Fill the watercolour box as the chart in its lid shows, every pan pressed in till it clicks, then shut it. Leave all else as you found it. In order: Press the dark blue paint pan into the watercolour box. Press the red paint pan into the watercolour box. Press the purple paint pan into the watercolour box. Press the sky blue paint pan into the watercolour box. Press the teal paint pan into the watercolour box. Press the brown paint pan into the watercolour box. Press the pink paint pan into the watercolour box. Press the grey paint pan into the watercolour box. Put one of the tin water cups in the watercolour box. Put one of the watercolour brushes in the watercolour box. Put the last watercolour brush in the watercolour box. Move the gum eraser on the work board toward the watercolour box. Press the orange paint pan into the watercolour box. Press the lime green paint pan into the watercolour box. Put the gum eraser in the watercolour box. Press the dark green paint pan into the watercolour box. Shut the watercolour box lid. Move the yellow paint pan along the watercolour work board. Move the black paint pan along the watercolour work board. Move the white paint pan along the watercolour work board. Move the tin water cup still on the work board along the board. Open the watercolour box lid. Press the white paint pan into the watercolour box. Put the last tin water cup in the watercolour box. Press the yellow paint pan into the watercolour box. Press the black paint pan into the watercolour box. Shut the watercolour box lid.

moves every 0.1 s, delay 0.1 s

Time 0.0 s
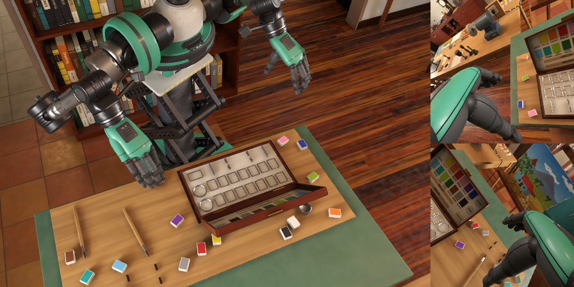C552 R462691382500600500572500431096t515488623i521606624m504606625r487607622l472604602e390698430 L552693455500600501428499570096t515512623i521394624m504394625r487393622l472396602e579667543

hold
Rm500498500
Ri498500500m500481499r500489501l500498501
Ri496500500m500456485r500458494l502476507
Ri495500500m502444462r502436467l506446496
Ri496500500m502457456r503447447l507438468
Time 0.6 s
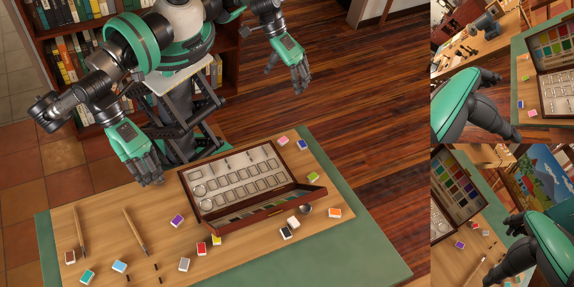C552 R462691382501600500572500431081t515488623i518606624m504563611r488565615l474579609e390699430 L552693455500600501428499569096t515512623i521394624m504394625r487393622l472396602e579667543

Rm502480467r502475452l504460454
Rm501495486
Rm500499493l501500485
Rm500500495r500500498l501500497
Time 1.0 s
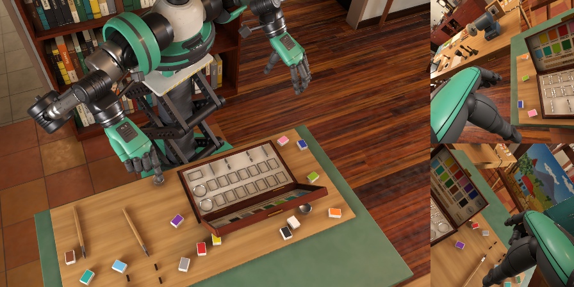C552 R462691382501600500572500431072t515488623i515605624m506543578r490540567l478539563e390699430 L552693455500600501428499569096t515512623i521394624m504394625r487393622l472396602e579667543

Rl501500498
Re505505497
Rl500500498e507509496
Rl500500498e509510495
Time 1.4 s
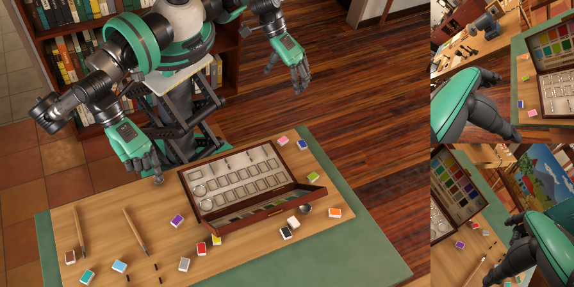C552 R462691381501600500572499431072t515488623i515605624m506543574r490540567l479539562e392700429 L552693455500600501428499569096t515512623i521394624m504394625r487393622l472396602e579667543

Re510510495
R503501503t500505501i500490501e509509496 L502501504
R511504508500501500500t500510501i500485501e506505497 L508505510
R522510514500503500500t500511501i500484501e501500499 L516511519
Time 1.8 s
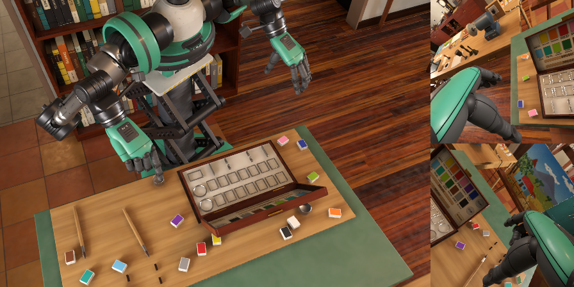C552 R464691383501600500572499431062t515492624i515596625m506543574r490540567l478539560e395704428 L553694457500600501428499570096t515512623i521394624m504394625r487393622l472396602e580668545

R534515520500504500500t500513500i500487500e499494499 L525518529
R539517524500504500500t500512500i500487500 L529520534
R538516524500504500500t500513500i500494500 L528520534
R536515522500504500500t500512500i500495500e500479496 L525519531
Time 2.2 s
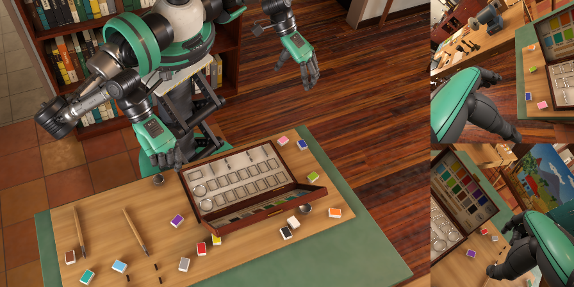C552 R479698392500600500568500427039t515508624i515580625m506543574r490540567l478539560e394698427 L565701469499600500428499570096t515512623i521394624m504394625r487393622l472396602e585675561

R534516521500504499500t500508500i500492500r500500499l501500499e514496490 L525518530
R536516521500504499500t500499500i500499500e528514484 L526519530
R540518523500504499500t500502500i500499500e540523482 L528521532
R543518525500504500500e547525483 L531522536
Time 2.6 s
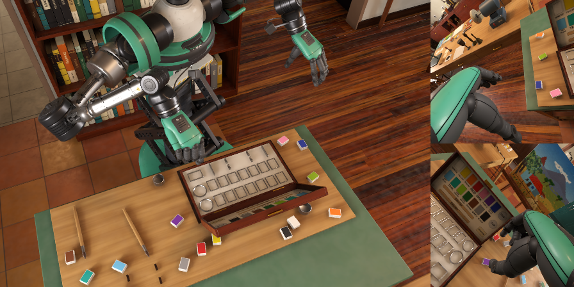C552 R493705401500600500563500423033t515513624i515578625m506543574r490540566l479539559e405701422 L575710482499600500428499570096t515512623i521394624m504394625r487393622l472396602e585681579

R545519528500504500500t500503500 L532523539500500499500
R545519529500504500500 L532523539
R545520528500505499500e546510492 L532523539
R545520527500505499500e543502494 L532523538
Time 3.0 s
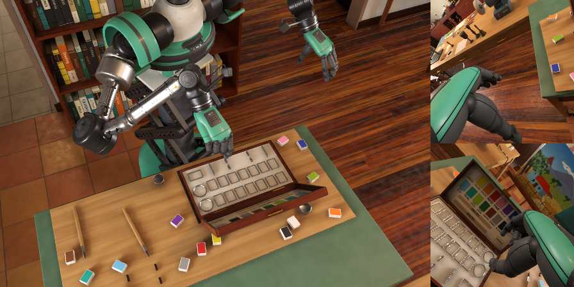C552 R512714413500600500558500419030t515516624i515578625m506543574r490540566l479539559e426709417 L589720498500600500428500570096t515512623i521394624m504394625r487393622l472396602e578686600

R544520527499505500500e545502497 L532523538500499500500
R544520527499504500500 L532522538
R544521527500504500500 L528521534
R545520527500505499500e547505508 L521515526
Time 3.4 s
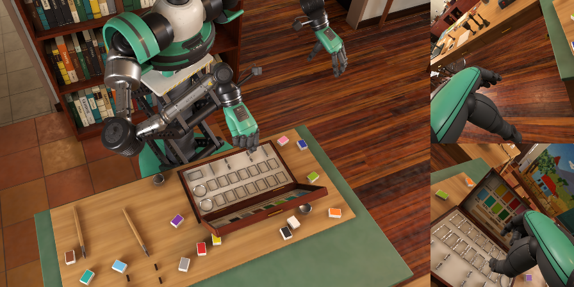C552 R531722424500600500553500415030t515516624i515578625m506543574r490540566l479539559e446711417 L602729514500600500428500569096t515512623i521394624m504394625r487393622l472396602e568688615

R544520527500505499500e544494508 L513509516
R544520527500504499500e543494511 L506504507
R544520527500504500500e544499516
R544521527500505500500e545503521 L500500500
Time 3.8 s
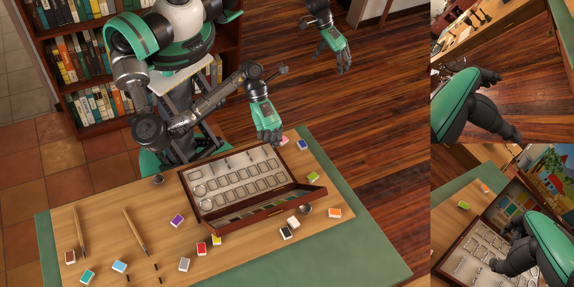C552 R550731435500600500547500412030t515516624i515578625m506543574r490540566l479539559e465710422 L605732518500600500428500569096t515512623i521394624m504394625r487393622l472396602e565688618

R544520527500505499500e543503525
R544520528500504499500e541498526
R543522527500504499500e539492527
R542526525500505499500e536496530
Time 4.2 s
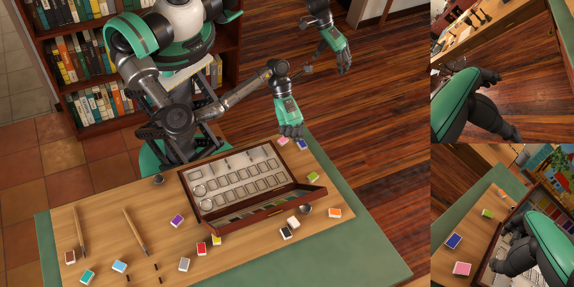C552 R568740447499600500541500409030t515516624i515578625m506543574r490540566l479539559e483709433 L606732518500600500428500569096t515512623i521394624m504394625r487393622l472396602e566688618

R534526520500505499500
R520525512
R509519505
R502510501
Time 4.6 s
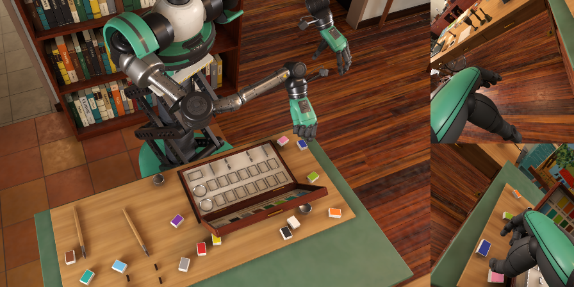C552 R579750453500600500536500407030t515516624i515578625m506543574r490540566l479539559e491711442 L606732518500600500428500569096t515512623i521394624m504394625r487393622l472396602e566688618

hold
R499500499500501500500
R500500500
hold
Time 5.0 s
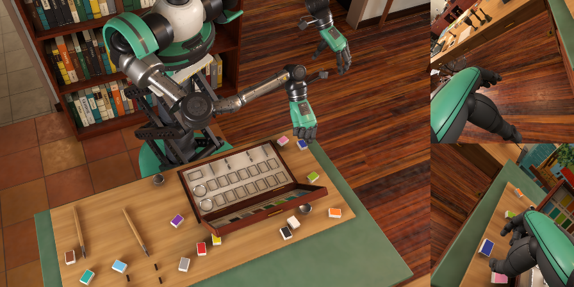C552 R579751453500600500536500407030t515516624i515578625m506543574r490540566l479539559e491711443 L605732518500600500428500569096t515512623i521394624m504394625r487393622l472396602e565688618

hold
R500500499
R501503500
R501505500
R502506500500499500500
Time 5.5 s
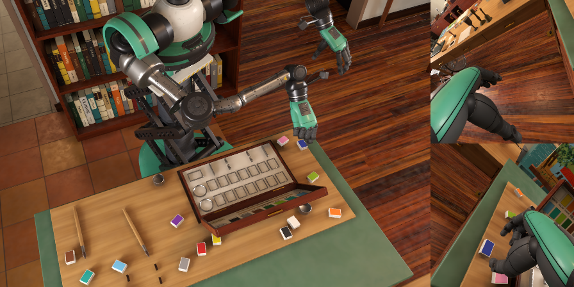C552 R579751453500600500536500407030t515516624i515578625m506543574r490540566l479539559e491712443 L605732518500600500428500569096t515512623i521394624m504394625r487393622l472396602e566688618

R502505500
R501505500
R500505500
R501506500501500499500
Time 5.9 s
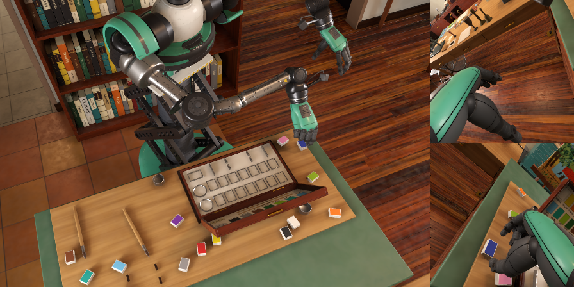C552 R580754453500600500536500407030t515516624i515578625m506543574r490540566l479539559e491712444 L605732518500600500428500569096t515512623i521394624m504394625r487393622l472396602e566688618

R501506500
R501505500
R500505500
R500506500
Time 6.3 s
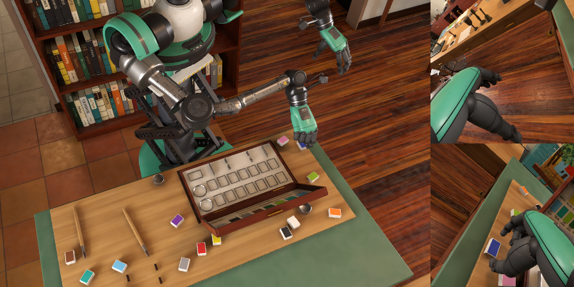C552 R580756453501600501536500407030t515516624i515578625m506543574r490540566l479539559e491714444 L605732518500600500428500569096t515512623i521394624m504394625r487393622l472396602e566688618

R499506500
R499506500
R500506500
R500506500
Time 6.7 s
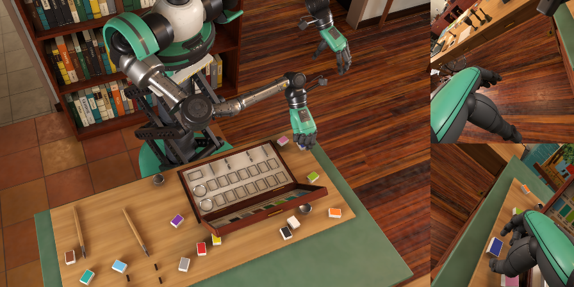C552 R580759453501600501536500407030t515516624i515578625m506543574r490540566l479539559e491715444 L605732518500600500428500569096t515512623i521394624m504394625r487393622l472396602e566688618

R500505501
R500505500
R500505500
R500504500
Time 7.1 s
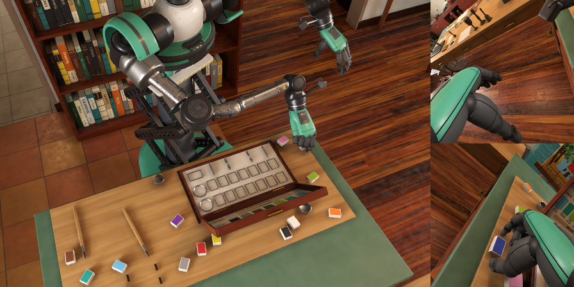C552 R580761453501600501536500407030t515516624i515578625m506543574r490540566l479539559e490716445 L605732518500600500428500569096t515512623i521394624m504394625r487393622l472396602e566688618

R500503500
R500500500
hold
hold
hold
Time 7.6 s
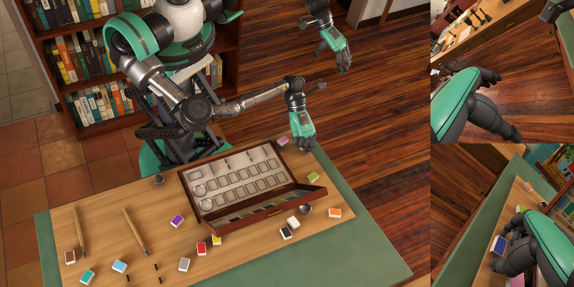C552 R580762453501600501536500407030t515516624i515578625m506543574r490540566l479539559e490716445 L605732518500600500428500569096t515512623i521394624m504394625r487393622l472396602e566688618

Ri499501500
hold
R499499500t500503500i500498500
R499497500499499501500t500505500i500496500
R499496500i500495500
Rt500504500i500495500
Rt500504500i500496500
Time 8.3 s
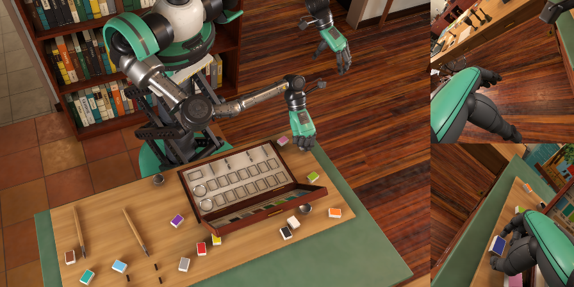C552 R580761453500600500537500407023t515520624i515573625m506543574r490540566l479539559e490716445 L605732518500600500428500569096t515512623i521394624m504394625r487393622l472396602e566688618

Rt500504500i500496500
Rt500504500i500496500
Rt500504500i500496500
R500497500t500501500i500499500
R500490500t500506499i501494499m500500499
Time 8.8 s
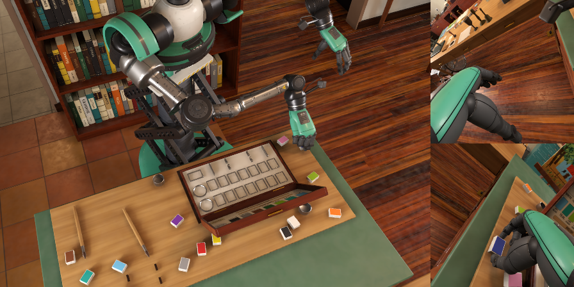C552 R580761453500600500537500407018t515524625i515570626m506543574r490540566l479539559e491715444 L605732518500600500428500569096t515512623i521394624m504394625r487393622l472396602e566688618

R499480499t500511497i501489497m500500497r500500497l500500498
R496466497t501514496i502486496l501500497
R490460492m500500497r500500497
R477468482t501514497i501486497m500500497r500500497l501501497
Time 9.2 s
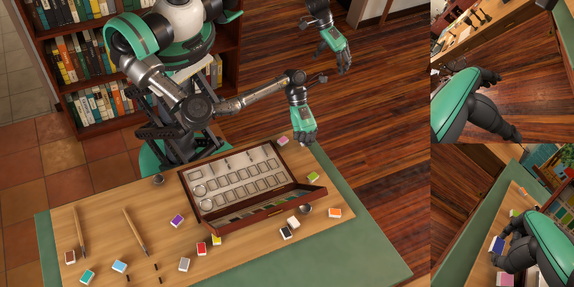C552 R579750452500600500537500407016t515525624i516569625m506543571r490540563l479539557e490711441 L606732518500600500428500569096t515512623i521394624m504394625r487393622l472396602e566688618

R465483473i501486497m500500497r500500497e471495468
R458494468m500500497l500500498e462491463
R457498467m500500497r500501497l500500498e458492466
R457500468e456498471
